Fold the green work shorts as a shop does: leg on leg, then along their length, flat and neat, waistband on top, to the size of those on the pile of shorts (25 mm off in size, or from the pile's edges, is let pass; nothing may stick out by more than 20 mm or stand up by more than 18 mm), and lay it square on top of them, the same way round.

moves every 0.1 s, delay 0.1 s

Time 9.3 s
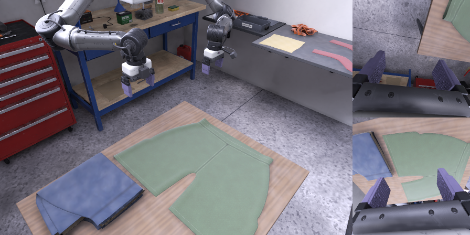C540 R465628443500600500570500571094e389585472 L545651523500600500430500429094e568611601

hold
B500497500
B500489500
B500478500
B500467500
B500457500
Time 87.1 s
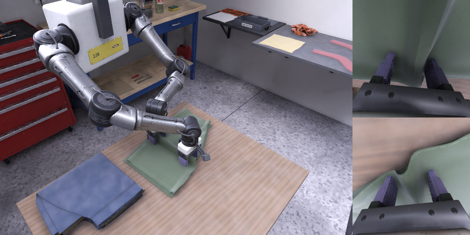C540 R514706424501600500432500427062e437632418 L478706456500600500432500426061e502659534

hold
hold
L499504501
R499504501500500500495 L499504501501500500496
hold
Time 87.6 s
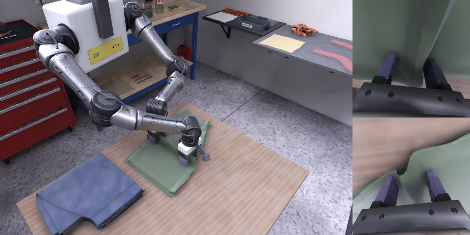C540 R514706424500600500432500427058e437632418 L479706456500600500432500427058e502659534

L499504502500500500500
hold
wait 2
R498504501500500500495 L499504502500500500495
hold
L499505502501500500495
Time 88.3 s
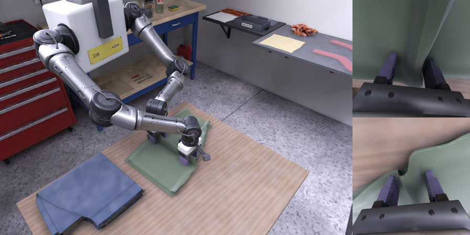C540 R514706424500600500432500427054e437632418 L479706456500600500432500427054e502659534

hold
hold
L499504502
R498504501500500500495 L499504502500500500495
hold
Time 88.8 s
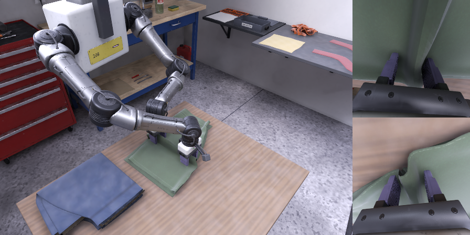C540 R514706424500600500432500427049e437632418 L479706456500600500432500427049e502659534

L499505502
hold
R499504501500500500496 L499505502500499500495
hold
L499504502
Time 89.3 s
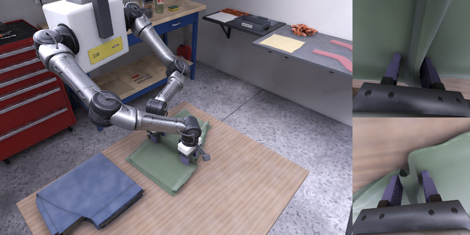C540 R514706424500600500432500427041e437632418 L479707456500600500432500426041e502659534

hold
R498503501500500500495 L499505502501500501495
hold
R498504501
L499504502500500500500
R499504501500500500495 L499504502500500500495
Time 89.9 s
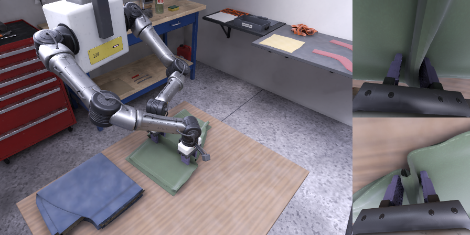C540 R514706424500600500432500427036e437632418 L479706456499600500432500426036e502659534

hold
hold
hold
R498503501500500501494 L498504502500500500495
hold
R498504501
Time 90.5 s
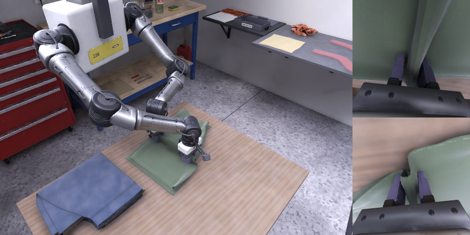C540 R514706424500600500432500427027e437632418 L479706456500600500432500426027e502659534

hold
R498504501500500500495 L499503502501500500495
hold
L498504501
hold
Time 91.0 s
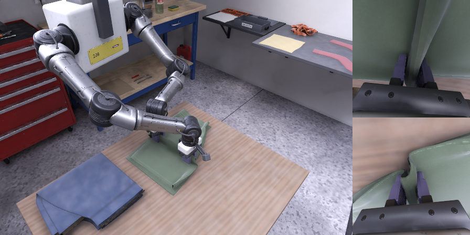C540 R514706424500600500432500427023e437632418 L479706456500600500432500427023e502659534

R498504500500500500493 L499503501500500500493
hold
L499504502
hold
R498504501500500501491 L499504502500500500491
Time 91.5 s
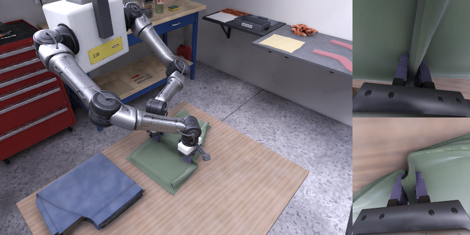C540 R514706424501600500432500427018e437632418 L479706456500600500432500427017e502659534

R498504501500500501491 L499504502501500501491
R498504501500500500493 L499504502501500501495
R498504501500500500493 L499504503500500500495
R498504501500500500493
hold
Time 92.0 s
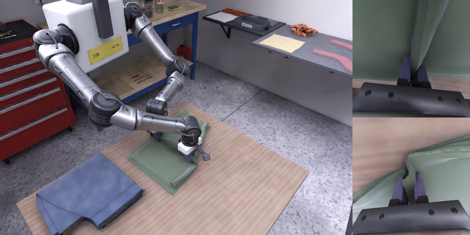C540 R514706424500600500432500426014e437632418 L479706455500600499432499426008e502659534

L499505503501500500500
R498505501
hold
R498504501
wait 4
R498502501 L499503503
R498496501e501494501 L499497503e499494501
R498488501e501485502 L499488502e499485501
R499480500500500501494e501478501 L499479501e500478500
